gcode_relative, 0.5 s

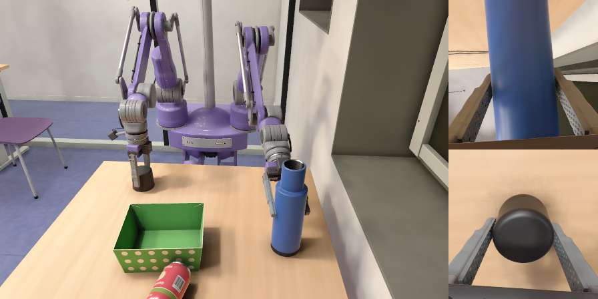R 460 -159 37, -1 -1 -100, -99 15 1, 72. L 717 303 126, 90 15 -42, -16 99 0, 73. Camera 1368 196 634, -88 -7 -47, -8 100 0

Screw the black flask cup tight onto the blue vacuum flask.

T1 G91 G1 X2.1 Y11.6 Z49.1 A0.0 B-0.2 C13.3 S62.1
T2 G91 G1 X-37.2 Y-42.8 Z27.9 A0.0 B-0.2 C-7.8 S62.8
